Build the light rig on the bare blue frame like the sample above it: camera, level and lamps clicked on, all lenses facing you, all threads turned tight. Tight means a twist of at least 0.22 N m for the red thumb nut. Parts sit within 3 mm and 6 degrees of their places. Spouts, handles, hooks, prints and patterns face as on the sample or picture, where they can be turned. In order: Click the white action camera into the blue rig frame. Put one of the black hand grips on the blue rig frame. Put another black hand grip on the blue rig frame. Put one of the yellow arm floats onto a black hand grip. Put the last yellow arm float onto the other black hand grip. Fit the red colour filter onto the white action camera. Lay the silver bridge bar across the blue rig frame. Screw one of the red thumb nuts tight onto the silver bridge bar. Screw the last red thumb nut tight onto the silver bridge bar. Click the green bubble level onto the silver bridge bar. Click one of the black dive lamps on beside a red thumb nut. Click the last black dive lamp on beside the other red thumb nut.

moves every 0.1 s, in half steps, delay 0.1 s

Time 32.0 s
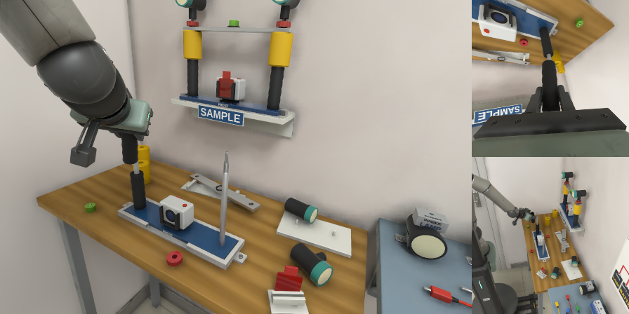C522 R452538370489560579401489495031e435436268

R594458472494506495500
R594458472492508494500
R592458471489508494500
R591458472489508494500
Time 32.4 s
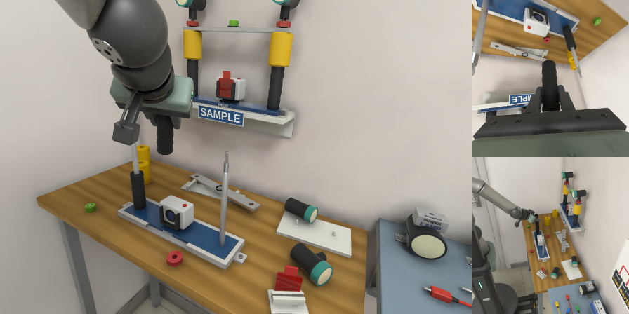C522 R473528364496565576400492501031e434435260

R594460472489508494500
R594460472489508494500
R588464473491508493500
R563488481491508493500
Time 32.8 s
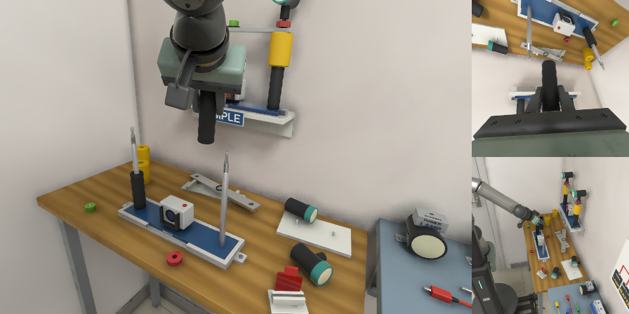C522 R493520357503571571400497507031e435435260

R536512490494506495500
R515514497497502498500
R504504498
hold
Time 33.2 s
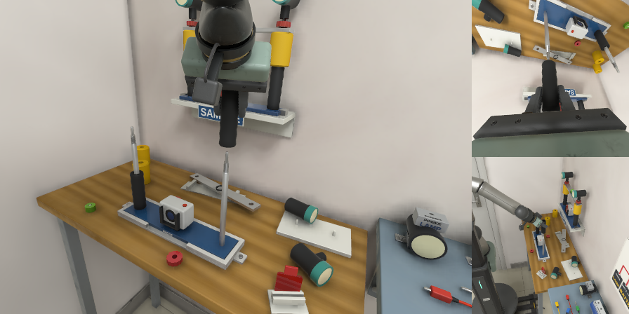C522 R498521356507573568400500510031e436435262

hold
hold
R498514499
R498528499
R500534500
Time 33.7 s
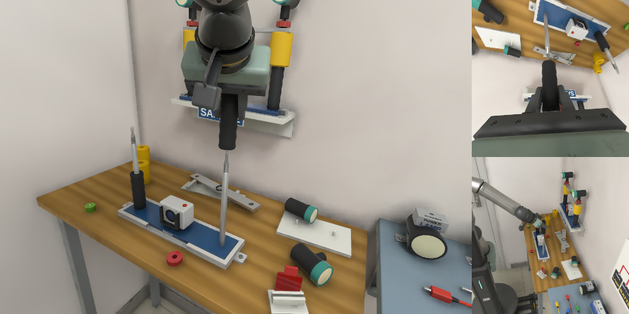C522 R498524356506573568400500509031e437435263

R500536500
R500538500
R500538500
R500540500
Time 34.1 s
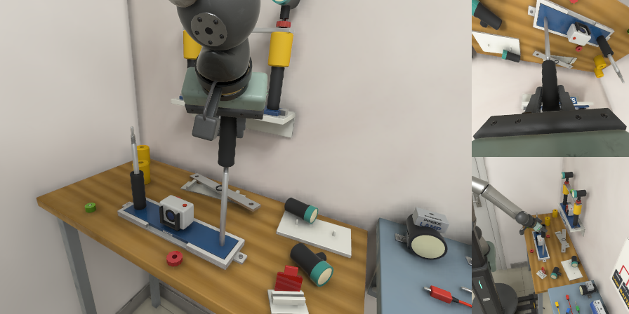C522 R498533356506573568400500509031e439436268

R500548500
R498566499
R500580500e538514553
R500588500
